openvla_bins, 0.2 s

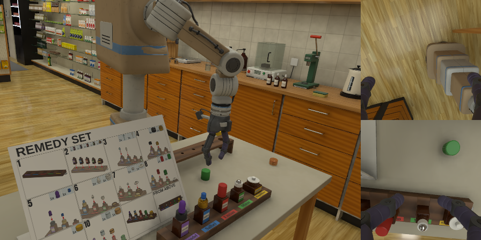R 110 120 929, -7 94 33, 68 -20 71, 47, tips 0 -32 146, 0 32 146. L -54 -467 1720, -7 94 33, 47 32 -82, 126, tips 0 75 146, 0 -74 147. Base. Camera 547, 6 -94 -33

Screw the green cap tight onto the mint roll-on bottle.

126 126 146 135 47 100 95 128 128 128 128 128 128 128 128 128 128 128 128 255 128 128 128 128 128 128 128 128 128
